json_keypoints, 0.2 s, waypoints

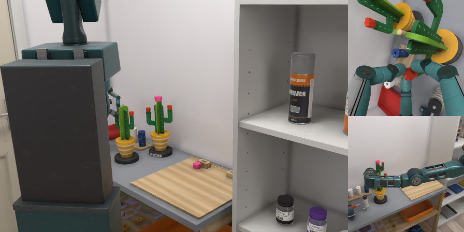R 712 108 217, 32 -56 -76, -42 64 -65, 14, tips 0 -9 148, 15 9 152, -17 10 152. Base. Camera -955 -390 724, 94 14 -30, 13 -99 -3
{"arm": {"points": [673.7, 175.7, 308.2, 719.1, 97.3, 227.7, 704.8, 118.9, 205.7], "thumb": [0.0, -9.3, 148.4], "index": [15.0, 8.7, 152.3], "middle": [-16.8, 9.7, 152.2]}, "base": [0.0, 0.0, 0.000]}

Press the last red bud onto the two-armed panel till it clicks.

{"arm": {"points": [673.0, 176.4, 313.1, 718.9, 97.2, 233.4, 703.6, 120.4, 209.8], "thumb": [0.0, -12.3, 148.4], "index": [16.0, 9.7, 151.3], "middle": [-17.8, 10.7, 151.2]}, "base": [-0.2, 0.0, 0.000]}
